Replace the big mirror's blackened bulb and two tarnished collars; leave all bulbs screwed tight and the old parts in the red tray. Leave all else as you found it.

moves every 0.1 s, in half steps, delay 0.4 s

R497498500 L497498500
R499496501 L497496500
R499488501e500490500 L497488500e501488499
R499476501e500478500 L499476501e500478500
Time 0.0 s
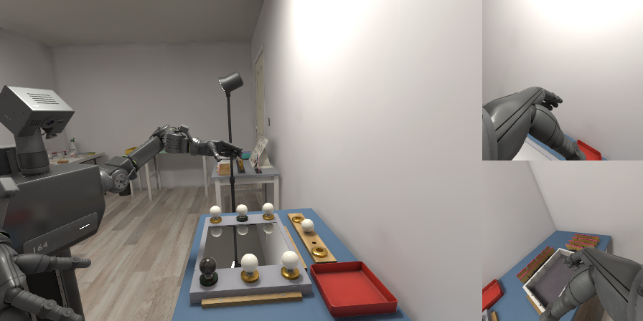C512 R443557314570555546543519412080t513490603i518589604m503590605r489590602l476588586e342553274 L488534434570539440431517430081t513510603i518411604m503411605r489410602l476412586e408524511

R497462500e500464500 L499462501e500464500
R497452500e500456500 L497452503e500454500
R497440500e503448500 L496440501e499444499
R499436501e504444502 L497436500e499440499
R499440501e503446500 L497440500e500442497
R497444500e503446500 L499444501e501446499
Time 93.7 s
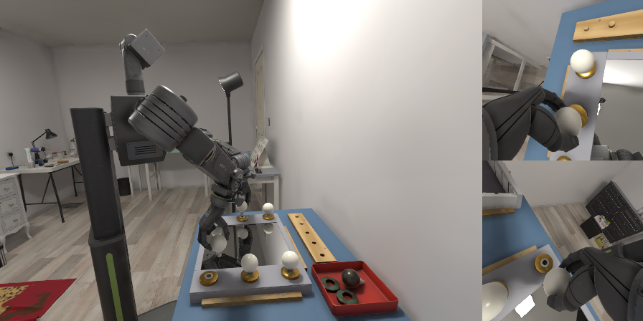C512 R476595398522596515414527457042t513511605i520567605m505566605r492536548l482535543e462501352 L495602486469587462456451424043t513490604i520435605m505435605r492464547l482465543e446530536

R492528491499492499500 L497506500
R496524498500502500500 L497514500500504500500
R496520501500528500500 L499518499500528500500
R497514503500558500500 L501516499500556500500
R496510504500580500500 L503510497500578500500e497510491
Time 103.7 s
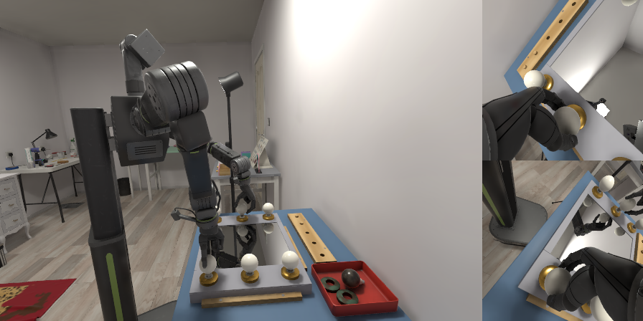C512 R471605392496587451519549585043t513511605i520567605m505567605r492536547l482535543e469490358 L495605485453587512413452508043t512488604i520433605m505433605r492465548l482465543e445534535

R502500490501644499500 L486498497499640499500
R499500490499642499500 L486498500499640499500
R496498490499630499500 L487498501500640500500
R495498491499612499500t501517497m500491498 L487498504500640500500
R494498494499578499500t500508499i499496500m500496499 L487498504500640500500
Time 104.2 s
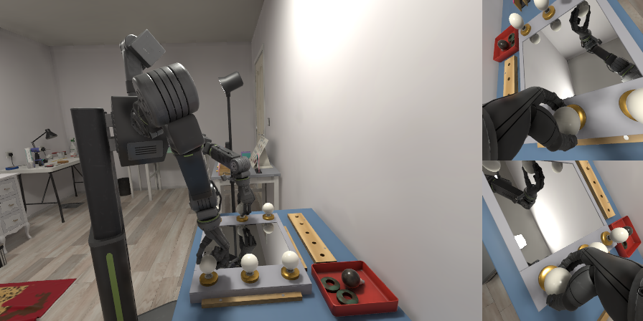C512 R472605392454587484586548517043t514512605i520567605m505568605r492536547l482535543e465491355 L495605485490587547470452582043t511488604i520433605m505432605r491464547l482465543e443537535

Rt499500500i499500500m500501500 L487498507500640500500
R497498500500496500500t499499500i500501500 L490498510500640500500t504481497i499509499e510482499
R497500503500456500500t500498500i500501500m500502500 L493498510500640500500e511478497
R497500506500418500500t500498500i500502500m500502500 L494498511501640501500
R498498510500390500500t500496500i500504500m500504500 L495498513501640501500
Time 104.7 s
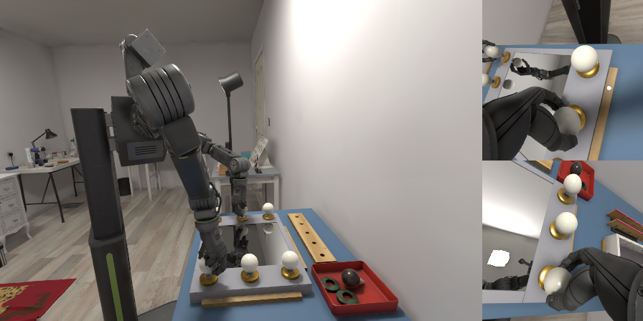C512 R472605391455588518575548454045t514511605i520568605m505568605r492536547l482535543e463492354 L495605485536587533554452569043t511489604i520433605m505433605r491464547l482465543e444535535

R497498511500372500500t499495500i500505500m500504500r500500501l501498502 L497498511501628501500
R494498511500364500500i500503500r500498505l500499502 L498498510500608500500t502482497i499508499m500507499
R491498511500362500500r500499504l500499505 L498498507500574500500t501492499i500504499m500503499
R490498510500364500500l500499504 L498498504500540500500t500501500i500499500m500499500
R488498508500364500500r500499503l500500503 L497498503500496500500i500499500m500499500
